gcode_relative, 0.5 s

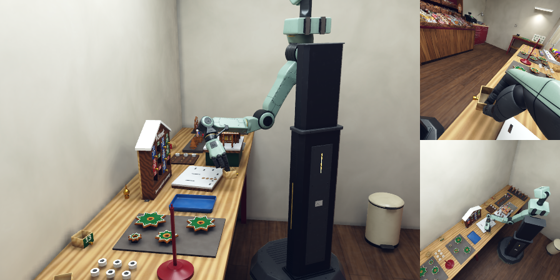R -81 493 956, -11 -33 -94, -96 28 2, 0, tips 20 45 149, 23 60 150, 8 54 75, -13 52 68. Base. Camera -1707 1130 1611, 91 -31 -28, -33 -94 -2

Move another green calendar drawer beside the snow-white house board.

G91 G1 X-2.6 Y2.2 Z-17.5 A-0.1 B-0.2 C1.9 S0.0
M100 (thumb) 1.3 0.2 -0.2
M100 (index) -0.2 1.1 0.0
